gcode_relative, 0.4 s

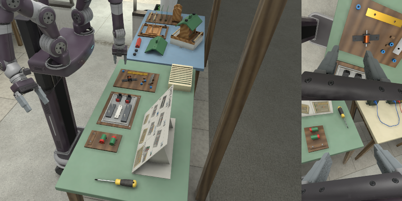R 94 -484 312, 66 -38 -65, -20 -92 33, 94. L 301 156 175, -3 12 -99, 99 16 -1, 56. Base. Camera 701 -1195 1074, -10 74 -66, 98 17 5

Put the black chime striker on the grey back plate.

T2 G91 G1 X5.9 Y6.7 Z-22.5 A5.3 B-2.4 C-31.1 S56.0
